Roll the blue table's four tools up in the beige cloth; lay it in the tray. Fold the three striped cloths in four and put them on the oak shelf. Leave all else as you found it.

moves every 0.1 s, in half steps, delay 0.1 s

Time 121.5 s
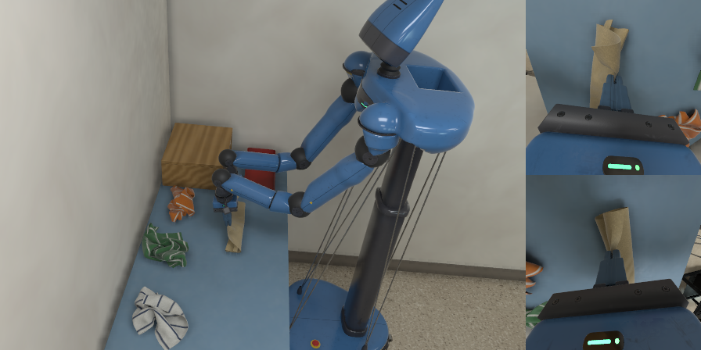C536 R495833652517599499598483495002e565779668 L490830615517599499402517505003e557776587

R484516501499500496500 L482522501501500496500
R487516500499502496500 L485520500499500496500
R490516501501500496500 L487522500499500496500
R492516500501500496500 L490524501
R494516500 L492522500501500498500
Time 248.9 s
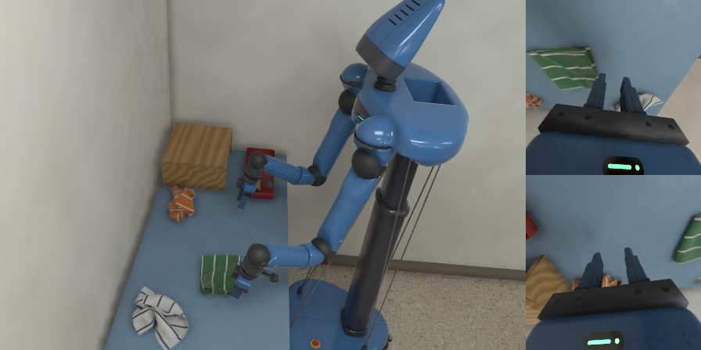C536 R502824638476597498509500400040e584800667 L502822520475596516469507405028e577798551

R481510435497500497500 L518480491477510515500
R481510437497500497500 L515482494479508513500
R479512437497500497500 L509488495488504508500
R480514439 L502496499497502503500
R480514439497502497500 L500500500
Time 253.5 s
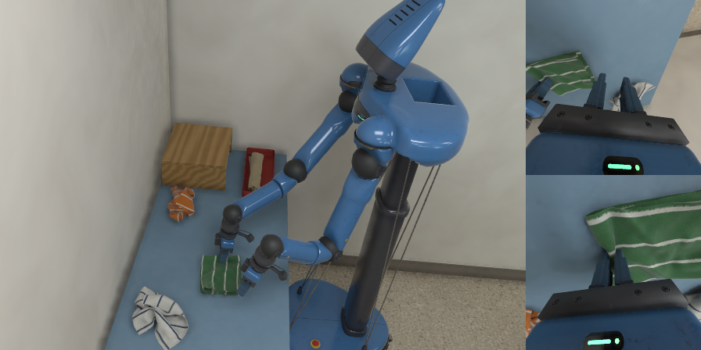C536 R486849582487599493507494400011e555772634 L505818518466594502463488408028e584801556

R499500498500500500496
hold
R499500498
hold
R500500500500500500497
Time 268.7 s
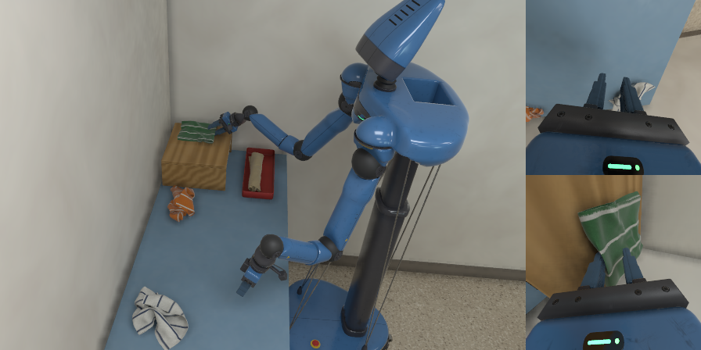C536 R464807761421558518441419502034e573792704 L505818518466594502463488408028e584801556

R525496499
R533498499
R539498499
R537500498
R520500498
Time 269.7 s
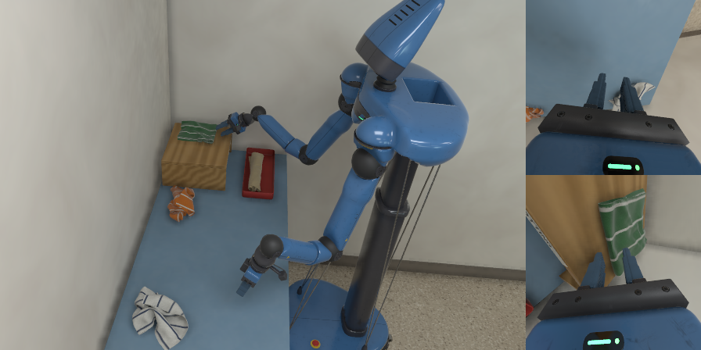C536 R474805760421559518440420502034e580795701 L505818518466594502463488408028e584801556

R507462488503490491500
R506466484503490491500
R503466480503492491500
R501470477503492489500
R498472471503488489500
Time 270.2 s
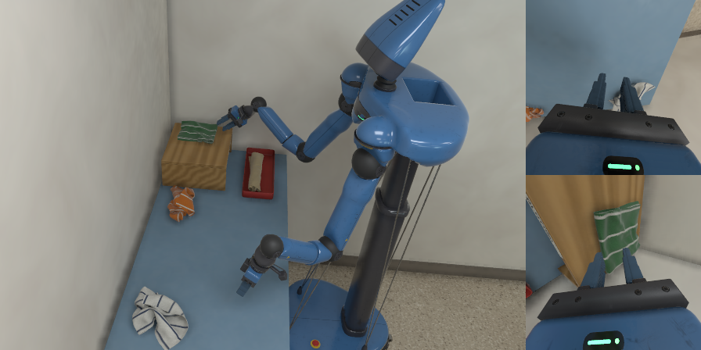C536 R475797756425565514434425495034e577794703 L505818518466594502463488408028e584801556

R497474468503488489500
R496476459504488486500
R494476452504488486500
R490476445505486488500
R488480439505486488500
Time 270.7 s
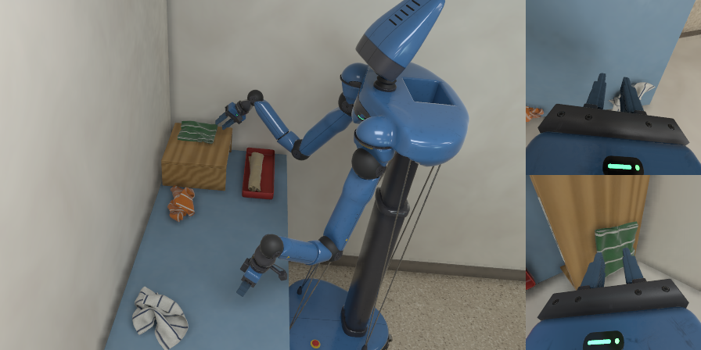C536 R474790745432573509427434484034e571791703 L505818518466594501463488408028e584801556

R488480433504488486500
R486482425504488486500
R483484420504488486500
R481486422503488489500
R490492451502492493500
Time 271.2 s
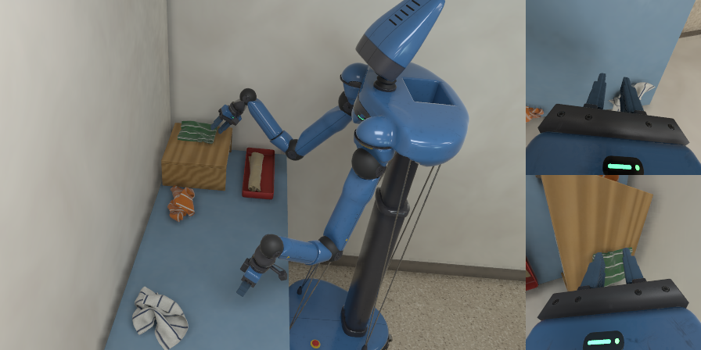C536 R470785722442581504422445471034e561787696 L505818518466594501463488408028e584801556

hold
hold
hold
hold
R518504476508488498500 L492502529493508506500
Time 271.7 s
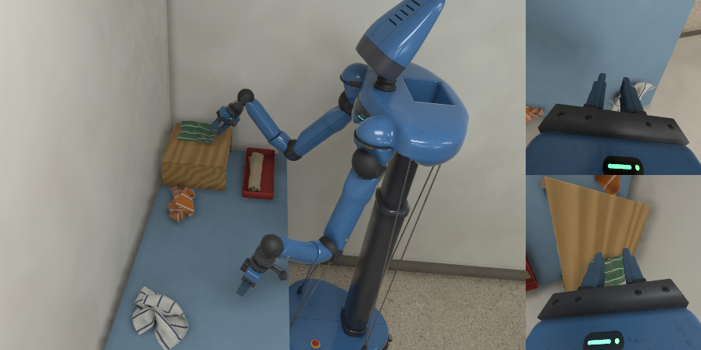C536 R469784720443582503421446470034e561787696 L505818518466594501463488408028e584801556

R537508449514476498500 L483506561487518512500
R546510445516474499500 L482506572485522513500
R545510447518472497500 L482504572486522515500
R542512450518472497500 L480506573486520515500
R540514453516472497500 L475508572486520515500
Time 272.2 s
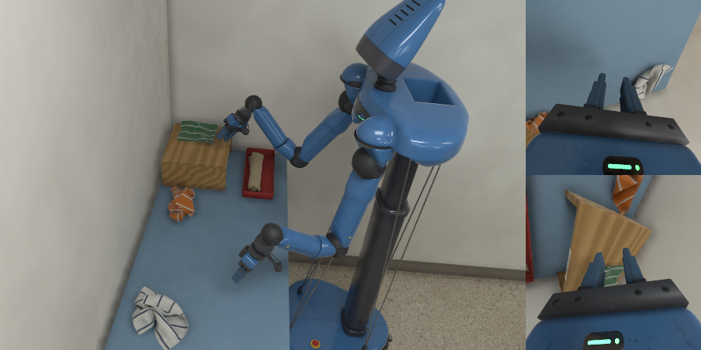C536 R481787706444583503431455443034e569794688 L500819537454589496449471419028e593803565

R538516458516474497500 L475508570486522515500
R535516463518474497500 L475508570486522515500
R533516470518472497500 L475506572486522515500
R531516478516472497500 L475508572485520513500
R529518485516474497500 L473508571486520515500
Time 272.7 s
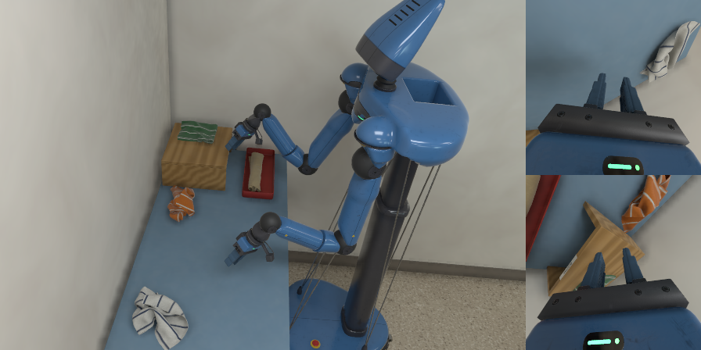C536 R489791697445583502446466423034e577797684 L493821555443582494440454434028e600804568

R526520488516474497500 L471508571486522515500
R526520488516474497500 L470508569486522515500
R526522488516474497500 L470510569486520515500
R524522491516474497500 L470510569487518512500
R525524493516476497500 L470510567488516510500
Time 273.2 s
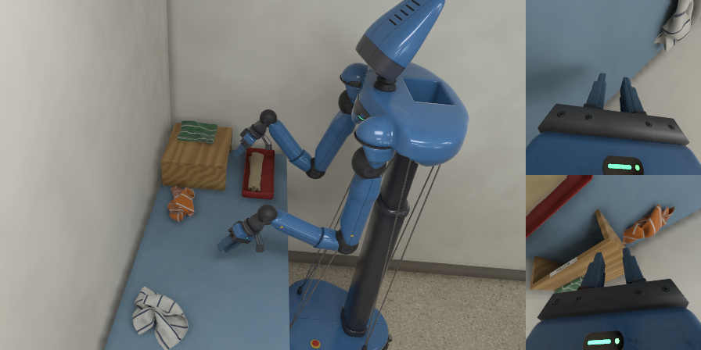C536 R497798694447585501470482406034e587801681 L484825576431572496436436456028e601804569

R523526493516476497500 L468510568490516509500
R522526491516474497500 L468512568491516511500
R521528492516474497500 L466512568491516511500
R519530494516474497500 L466512568490516509500
R519530494516476497500 L466514568490516509500
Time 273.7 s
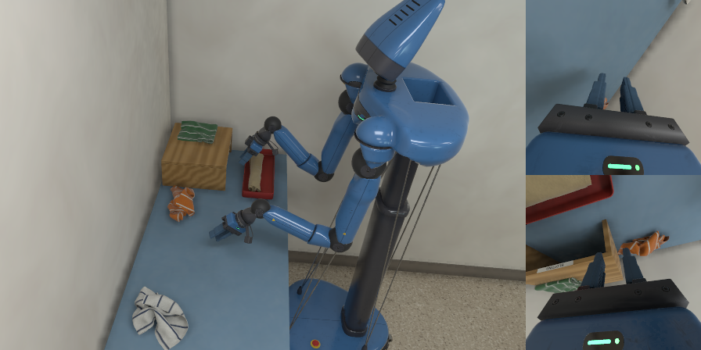C536 R504805692448586501494498400034e597803679 L475828595424565499437427473028e594803572

R517530495516476497500 L463514567490514509500
R516532497516474497500 L462514568489514512500
R514534498516474497500 L462514568489516512500
R512534499516474497500 L461516566490516509500
R510532499516476497500 L459516566490516509500
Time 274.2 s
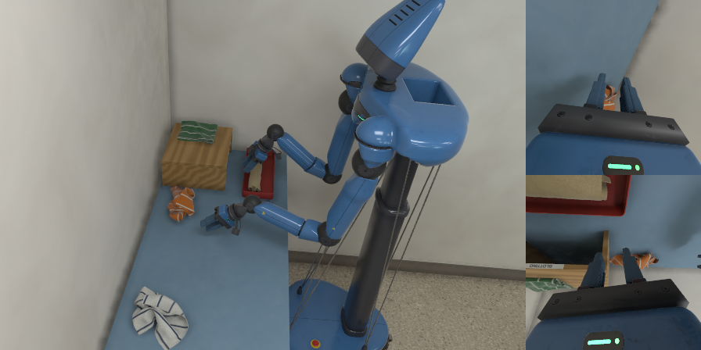C536 R507814691450586502516512402034e604804678 L465832612419558504442419488028e587802577

R506520500510486499500 L459516566490516509500
L459516566490516509500
R500500500 L457518565490514509500
L459516560490514509500
L478510538493510506500
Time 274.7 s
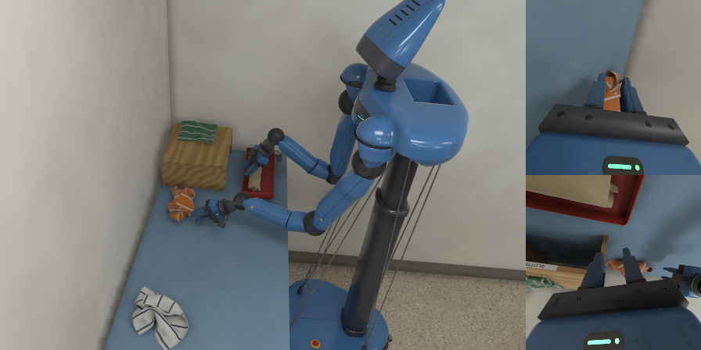C536 R508817691450587503525518405034e608804677 L453837631415551510449414504028e574797585

L495502512
hold
L501498498
hold
hold
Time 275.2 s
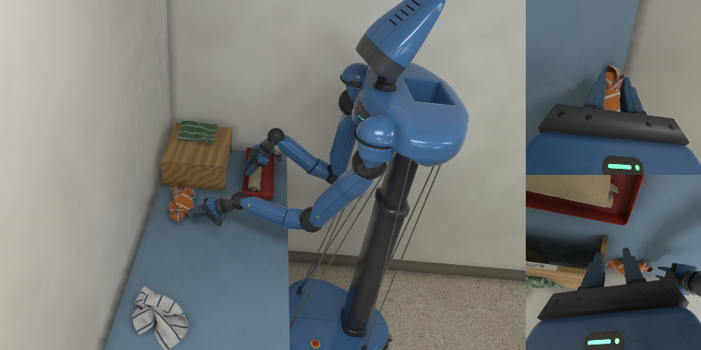C536 R508817691450587503525518405034e607804677 L451838634414550512451413508028e570795588

L498500499
L498500499
hold
hold
L496504499510500499497
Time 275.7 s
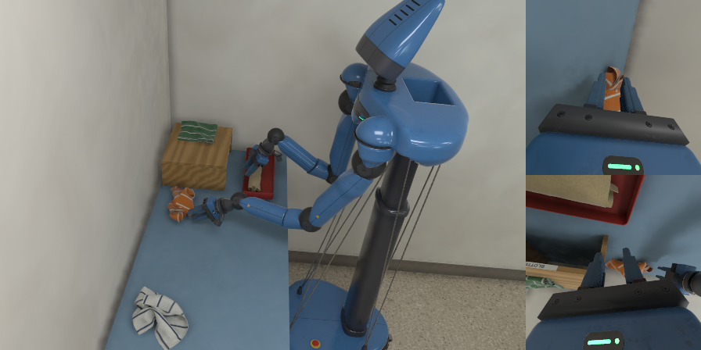C536 R508817691450587503525518405034e607804677 L451838634414550512451413508028e570795588

L491508497520500498496
L489508497522502498500
L487508500522502498500
L487508500522502498500
L488510501522502498500
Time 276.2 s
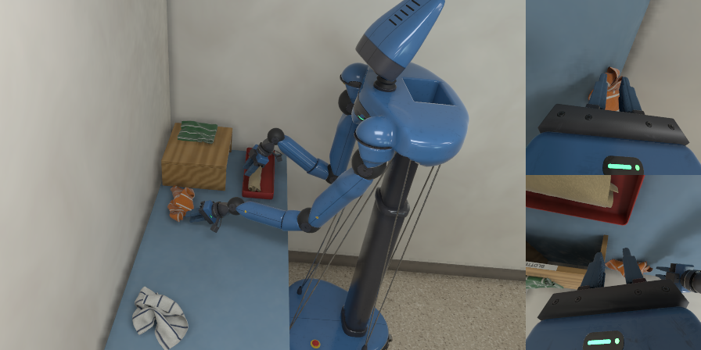C536 R508817691450587503525518405034e607804677 L448840633415548522449414492024e568795587

L488508501522502498500
L486506502522502498500
L485504505522502498497
L484504503520500496500
L484506503512500499500
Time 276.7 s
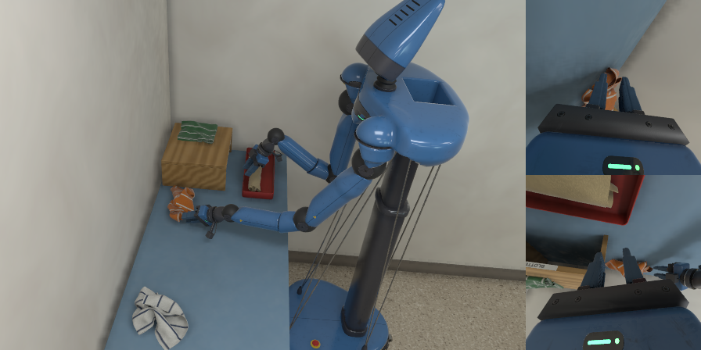C536 R508817691450587503525518405034e607804677 L443842634417545534446420474024e563793586

L485504505
L485504505
L483504505
L481504508
L480504510
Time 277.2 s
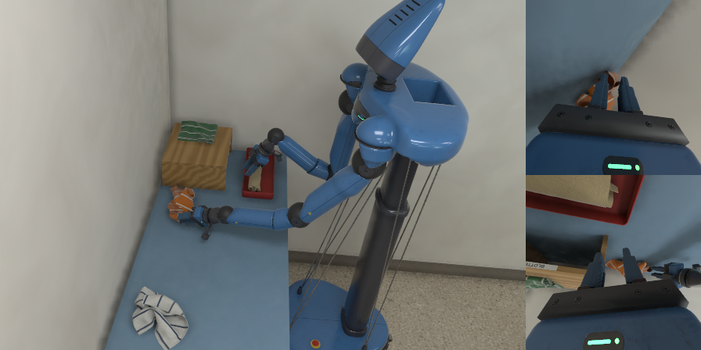C536 R508817691450587503525518405034e607804677 L439843635417544535447420472021e558789587

L480504510
L482502509
L490500507
L497500503
hold
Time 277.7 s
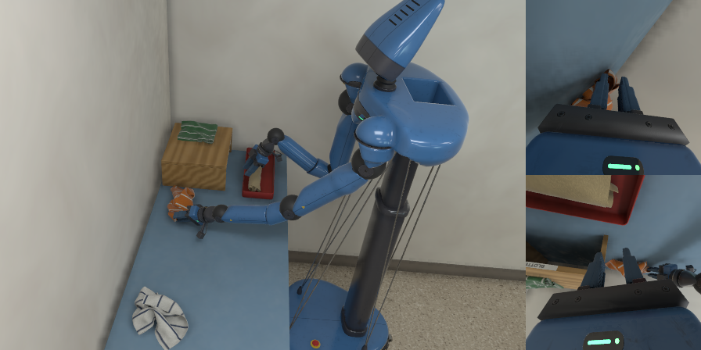C536 R508817691450587503525518405034e607804677 L435844638417544535447420472021e550783591

hold
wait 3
L502498499
hold
hold
hold
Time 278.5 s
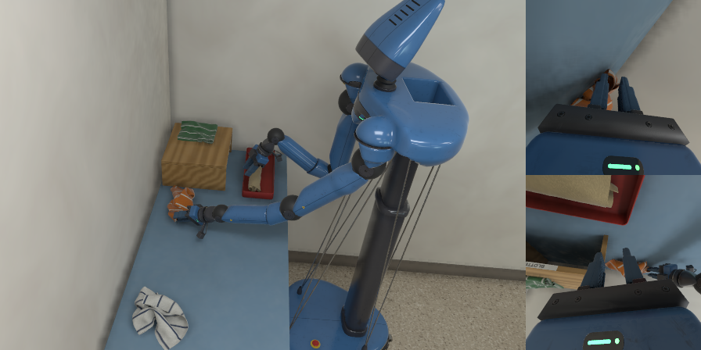C536 R508817691450587503525518405034e607804677 L435844638417544535446420472021e551784590

L506496498
L513492496
L515492495
L512492499500500500503
L507496502
